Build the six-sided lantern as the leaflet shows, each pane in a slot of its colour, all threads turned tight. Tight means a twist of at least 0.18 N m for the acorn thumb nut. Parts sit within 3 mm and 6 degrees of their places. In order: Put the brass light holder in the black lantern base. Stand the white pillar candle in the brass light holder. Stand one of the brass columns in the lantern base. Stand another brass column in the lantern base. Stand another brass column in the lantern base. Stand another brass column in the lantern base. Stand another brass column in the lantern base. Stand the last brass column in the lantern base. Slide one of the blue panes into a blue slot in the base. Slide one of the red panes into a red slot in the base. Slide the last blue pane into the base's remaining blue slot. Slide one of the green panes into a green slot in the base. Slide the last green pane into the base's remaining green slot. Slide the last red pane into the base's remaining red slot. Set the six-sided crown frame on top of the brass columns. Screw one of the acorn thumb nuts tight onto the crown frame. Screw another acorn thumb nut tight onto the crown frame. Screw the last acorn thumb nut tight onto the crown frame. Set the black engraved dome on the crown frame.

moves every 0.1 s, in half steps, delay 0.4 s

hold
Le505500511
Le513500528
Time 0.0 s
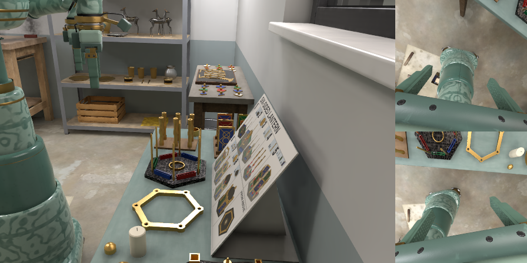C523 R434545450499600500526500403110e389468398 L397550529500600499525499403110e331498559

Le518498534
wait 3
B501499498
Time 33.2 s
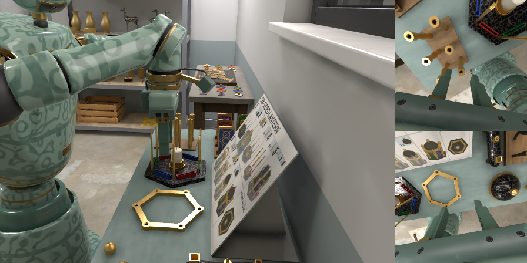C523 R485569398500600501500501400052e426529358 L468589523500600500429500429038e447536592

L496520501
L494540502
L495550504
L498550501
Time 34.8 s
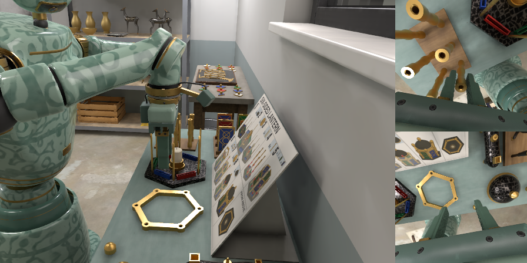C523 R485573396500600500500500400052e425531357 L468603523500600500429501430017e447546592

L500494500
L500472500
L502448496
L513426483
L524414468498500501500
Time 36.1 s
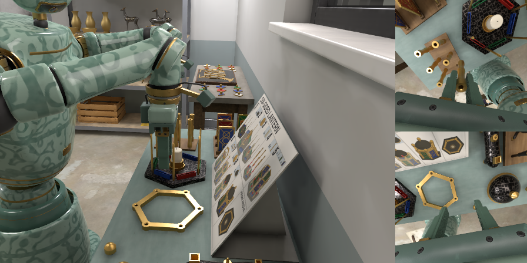C523 R485573396500600500500500400052e425531357 L476574511499600500428500430017e454526580

L511528485
L503510498
L498500501
hold
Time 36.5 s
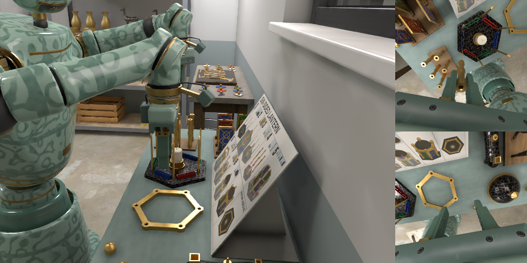C523 R485573396500600500500500400052e425531357 L485562500499600500428500430017e458518567

L498500501500502500500
L498506501
L497514500
L497516500
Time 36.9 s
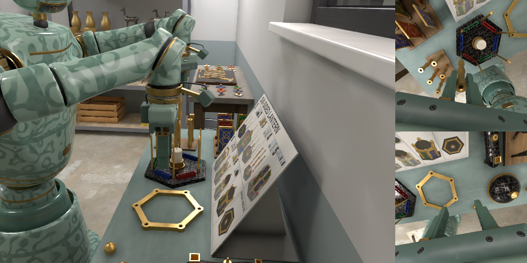C523 R485573396500600500500500400052e425531357 L486565498500600500428500430017e459521565

L499516498
L500522500
L498532501
L498552501
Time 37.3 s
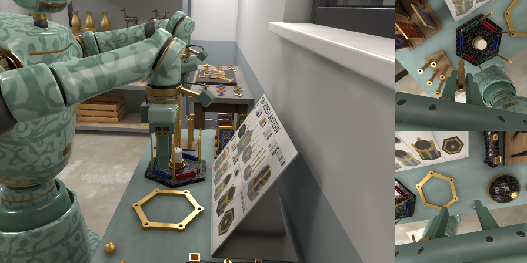C523 R485573396500600500500500400052e425531357 L486567498500600500428500431017e460522565

L498570501
L498576501502500499500e504558502
L498576501
L498576501
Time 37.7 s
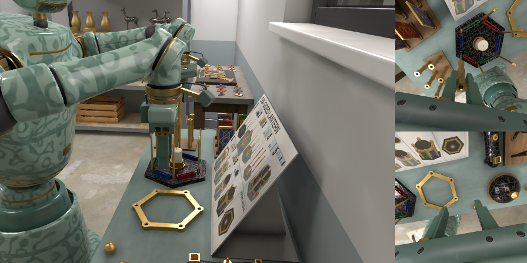C523 R485573396500600500500500400052e425531357 L486573498500600500428500431017e460526566

L498572501
L498556501
L497536500
L497516500
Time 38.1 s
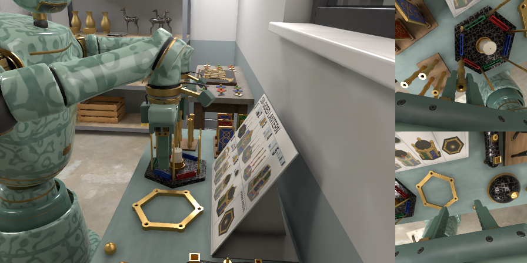C523 R485573396500600500500500400052e425531357 L486589498500600501428500431017e461537566

hold
L498504501
hold
L498504501500500500521
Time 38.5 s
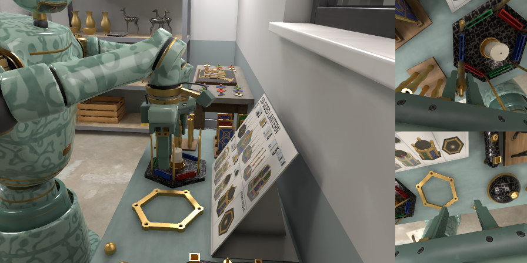C523 R485573396500600500500500400052e425531357 L486602498500600500428500431018e461546566

hold
hold
hold
L500492500
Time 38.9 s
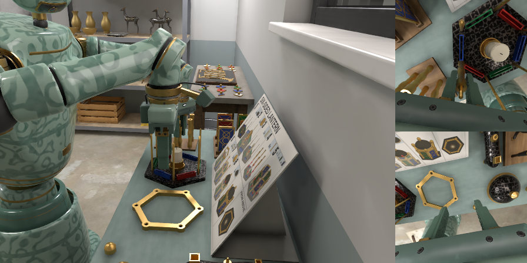C523 R485573396500600500500500400052e425531357 L486602498500600500428500431018e461546566

L500466500
L500436500
L498410504
L496402515
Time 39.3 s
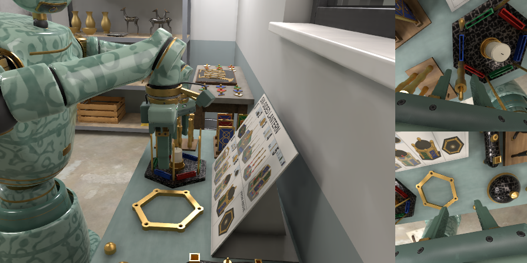C523 R485573396500600500500500400052e425531357 L486602498500600500428500431038e460546566

L494420546
L492450578
L489478600e461500583
L489498607498500501500
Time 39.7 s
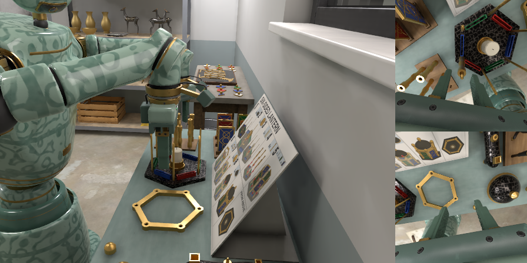C523 R485573396500600500500500400052e425531357 L486587499501600500428501431038e461538567

L489514607
L490526601
L492544570
L494556536
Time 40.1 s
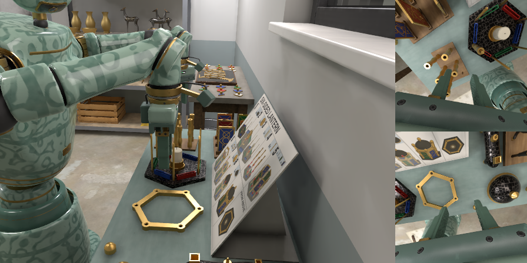C523 R485573396500600500500500400052e425531357 L485578516501600500428501431038e455531580

L497538512
L498512504
hold
hold
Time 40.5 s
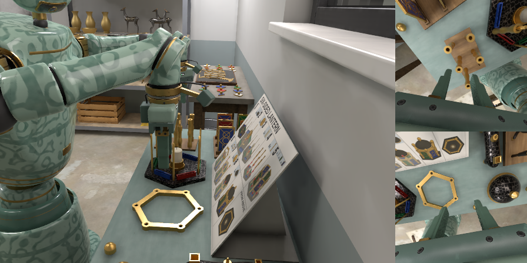C523 R485573396500600500500500400052e425531357 L483586534501600499428500431038e445536595

L500518500
L500538500
L498550501
L498552501
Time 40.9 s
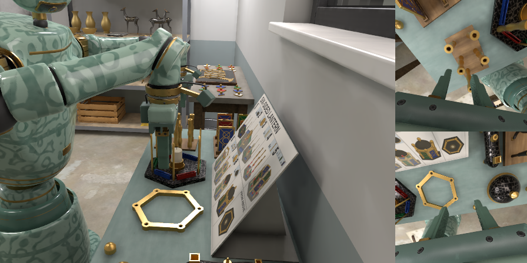C523 R485573396500600500500500400052e425531357 L483589535501600499428500431038e443539597

L498544501502500499500
L497528500
L499514498
hold
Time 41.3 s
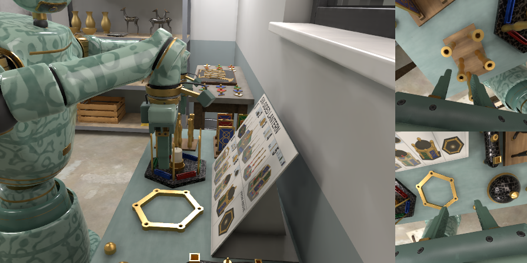C523 R485573396500600500500500400052e425531357 L483597535500600500428500431038e443543596

hold
hold
L498498501500500500475
hold
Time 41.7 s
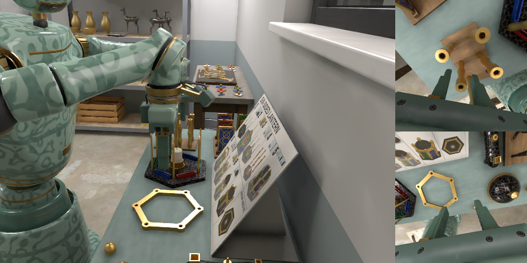C523 R485573396500600500500500400052e425531357 L483603535501600500428501431038e443547596

hold
hold
L500486500
L500464500500500500494
L494438495
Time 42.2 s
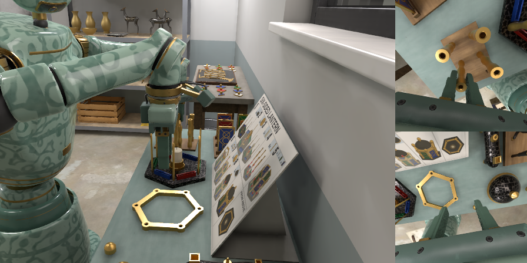C523 R485573396500600500500500400052e425531357 L483603535501600500428501431018e443547596

L482416489
L468408476
L456414463
L447422447498500501500
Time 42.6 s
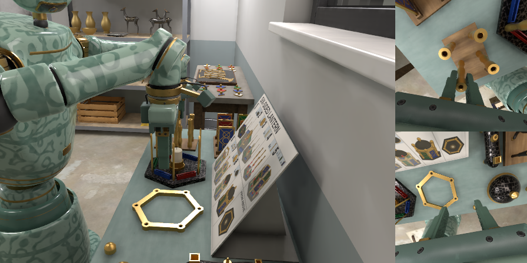C523 R485573396500600500500500400052e425531357 L483598535501600500428500431018e443545596

L444434434
L449442423
L459446416
L471444412e536454427
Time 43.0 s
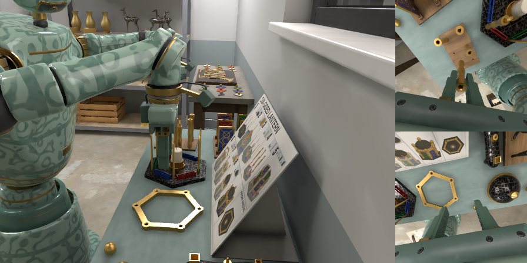C523 R485573396500600500500500400052e425531357 L475579529501600500428501431017e444533595

L487444411e532456422
L500462408
L512488405
L515520422
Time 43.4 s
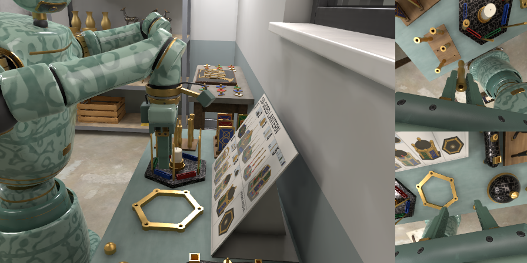C523 R485573396500600500500500400052e425531358 L466567513501600500428501431017e450521585

L513544453
L507544480
L501524494
hold
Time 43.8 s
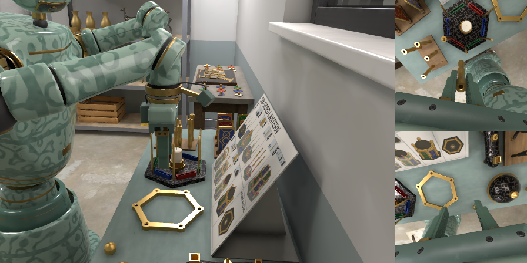C523 R485573396500600500500500400052e425531358 L466561493500600501428500431017e457514567

hold
hold
hold
L501502502
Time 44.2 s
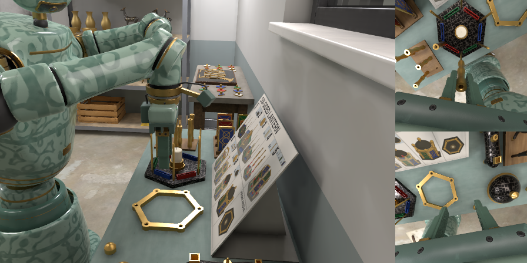C523 R485573396500600500500500400052e425531358 L467569489500600500428500431017e460519561

L501506502
L498510501503500500500
L498514501
L498522501500500500500
L497532500
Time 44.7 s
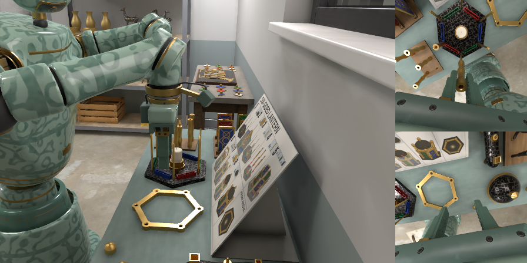C523 R485573396500600500500500400052e425531357 L468569489500600500428500431017e460519561

L500550500e508544501
L500564500
L498570501
L498570501
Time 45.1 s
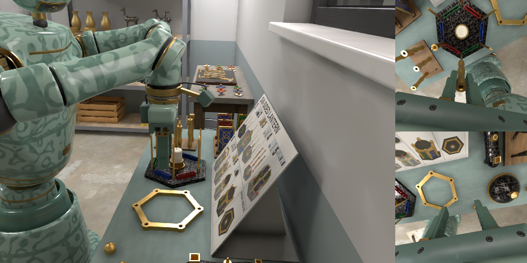C523 R485573396500600500500500400052e425531357 L468573489500600501428500431017e461521561

L498572501
L498568501
L498552501
L498534501e497532500
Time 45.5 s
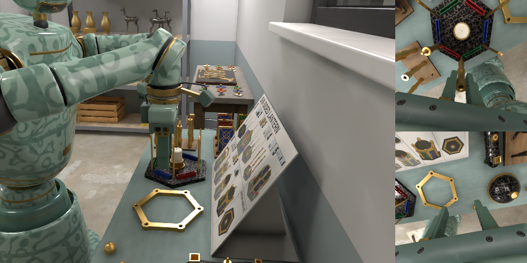C523 R485573396500600500500500400052e425531357 L468587489500600501428500431018e462531561

L500516500
hold
hold
hold
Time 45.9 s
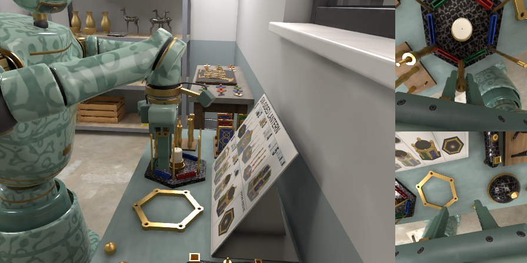C523 R485573396500600500500500400052e425531357 L468601489500600500428500431017e462541561

L498504501502500499521
hold
hold
L500498500
L498492501
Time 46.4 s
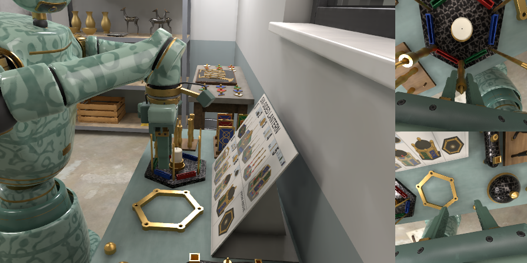C523 R485573396500600500500500400052e425531358 L468602489500600500428500431017e462543561

L500468500
L500442500
L500420500
L503408508
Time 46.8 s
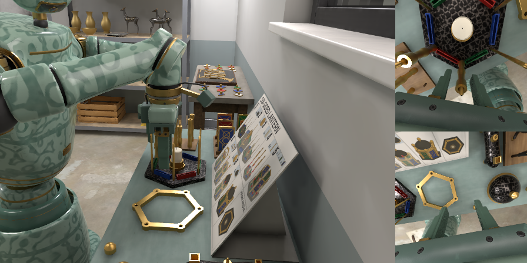C523 R485573396500600500500500400052e425531357 L468602489500600501428501431038e462544561

L518418531498500501500
L535440554
L545470571e481498559
L550492582e479516563
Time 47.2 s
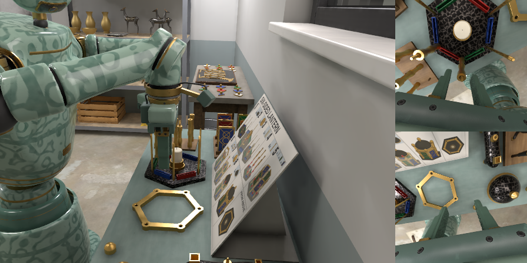C523 R485573396500600500500500400052e425531357 L468591489501600501428501431038e462535561

L553502585e476520559
L553500585
L553502585
L553506585
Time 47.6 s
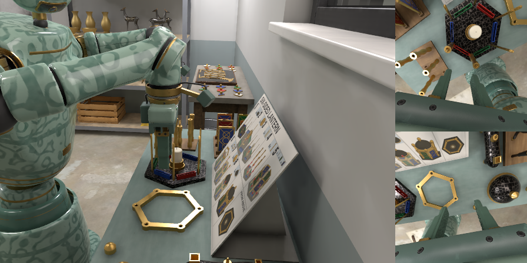C523 R485573396500600500500500400052e425531357 L475578499500600500428500431038e459528570

L550516582
L544526574
L528542549
L515550524
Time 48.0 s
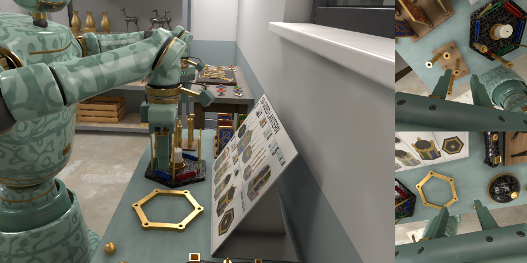C523 R485573396500600500500500400052e425531357 L486578518500600500428500431038e454532582

L506532508
hold
L497498500
hold
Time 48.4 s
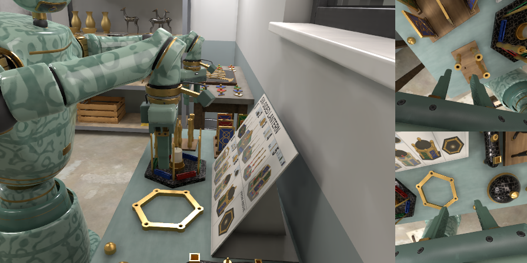C523 R485573396500600500500500400052e425531357 L496584533500600500428499431038e450537589

L497502500
L499520498499500498500
L499538498
L497548500
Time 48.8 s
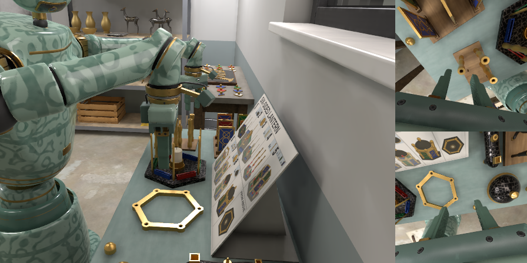C523 R485573396500600500500500400052e425531357 L497589534500600500428500431038e449540589

L497552500
L497542500
L498530501
L498516501
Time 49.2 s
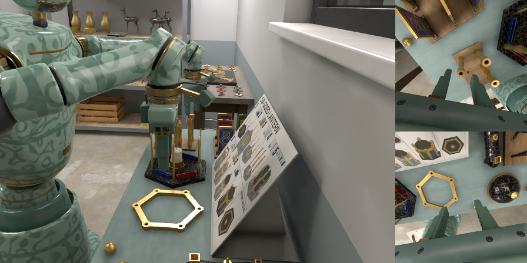C523 R485573396500600500500500400052e425531358 L497593534501600499428500431038e449542589

hold
L499498498
hold
hold
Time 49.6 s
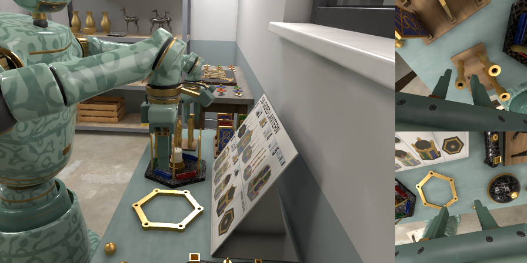C523 R485573396500600500500500400052e425531358 L497602534501600499428500431038e449548589

hold
L498498501500500500475
hold
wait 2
L500486500
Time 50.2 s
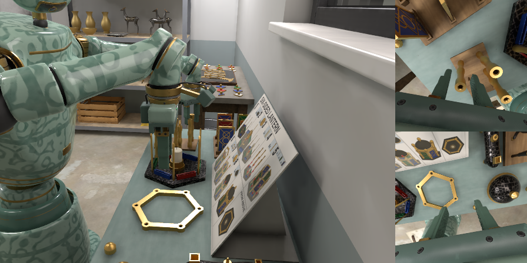C523 R485573396500600500500500400052e425531357 L497603534501600499428500431038e449548589

L500464500500500500494
L504438495
L512418486
L526410474
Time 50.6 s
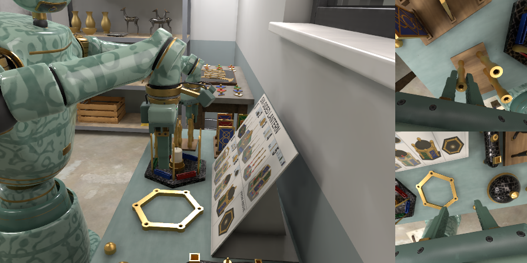C523 R485573396500600500500500400052e425531358 L496603534501600499428500431018e449548589

L538414460
L544422445
L543434434
L536442424
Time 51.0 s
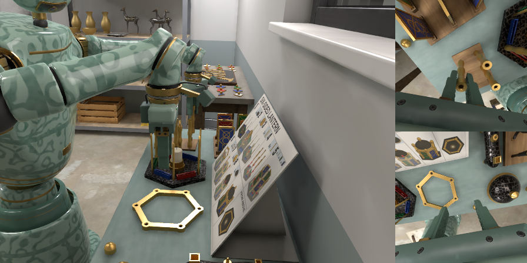C523 R485573396500600500500500400052e425531358 L498591532501600499428500431017e450541588

L526446417
L512444412499498498500
L498444412
L483460413
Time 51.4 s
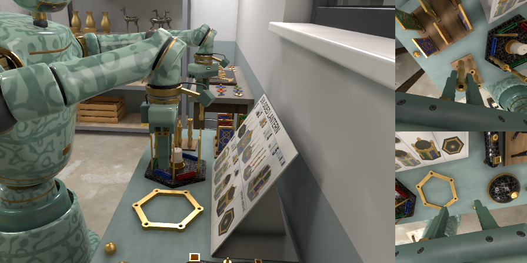C523 R485573396500600500500500400052e425531358 L507574521500600500428500431017e458530574

L473490413e505494442
L472520428e507516458
L478544457
L487544479
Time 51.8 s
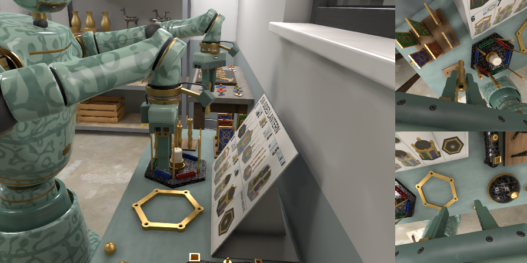C523 R485573396500600500500500400052e425531358 L510562502500600499428500430017e462522555

hold
L497502500
hold
hold
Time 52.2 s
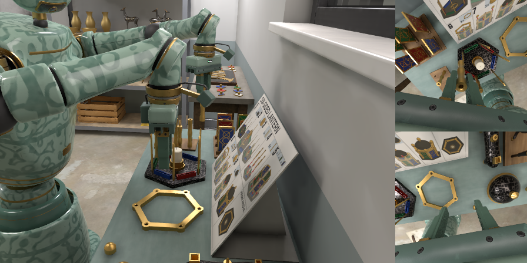C523 R485573396500600500500500400052e425531358 L505566487500600500428500430017e463524546

L500502503
L497504502
L497508502
L498512501
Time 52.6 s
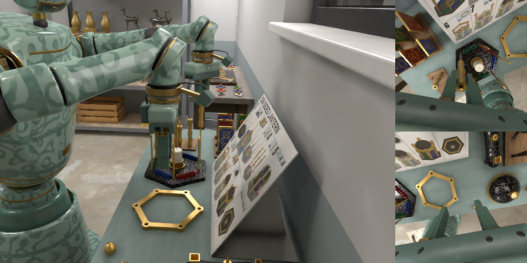C523 R485573396500600500500500400052e425531357 L504568486500600499428500430017e463525546

L500522500
L500532500
L498548501
L498564501
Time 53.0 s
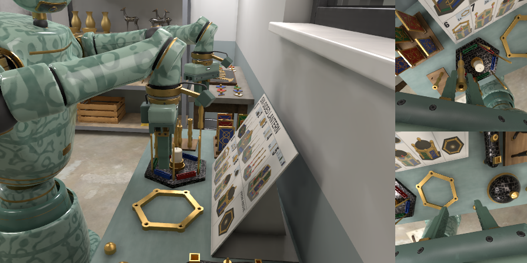C523 R485573396500600500500500400052e425531357 L504570487500600499428500430017e463526547

L498570501
L497570500
L497570500
L498568501
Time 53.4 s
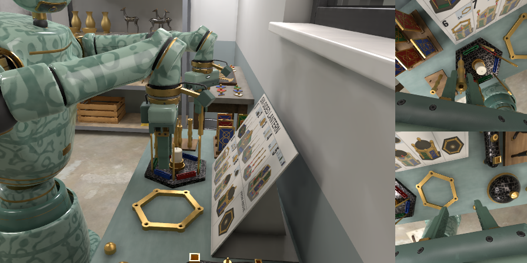C523 R485573396500600500500500400052e425531357 L504577487500600499428500430017e464531547

L498552501
L498534501
L498516501
hold
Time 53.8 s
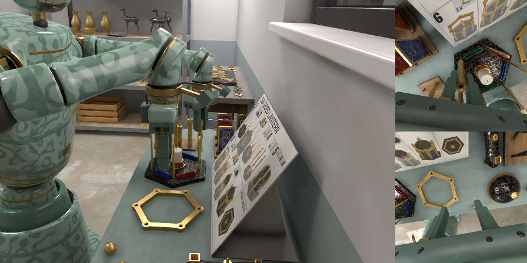C523 R485573396500600500500500400052e425531357 L504593487500600499428499430017e464541548

hold
hold
L498502501503500500521
hold
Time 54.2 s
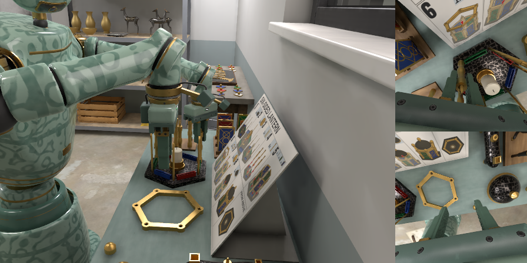C523 R485573396500600500500500400052e425531357 L504601487500600499428499430018e464546548

hold
hold
L500480500
L499450498
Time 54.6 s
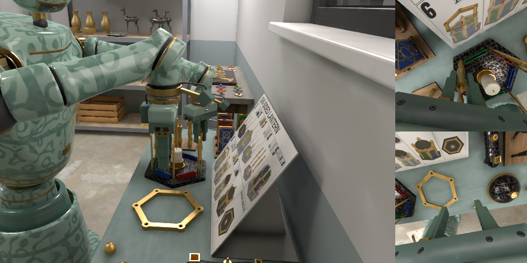C523 R485573396500600500500500400052e425531357 L504602487500600500428500430035e464546547

L496422501
L495402506
L483410525498500501500
L462434553
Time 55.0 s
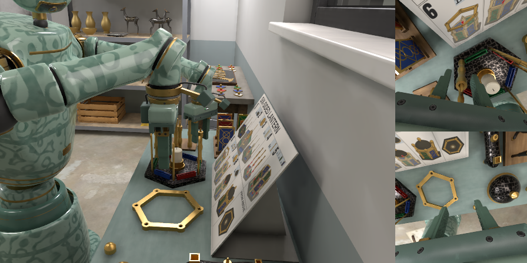C523 R485573396500600500500500400052e425531358 L504599487500600500428500430038e464545547

L445464577
L439488586
L436500592
L436502592
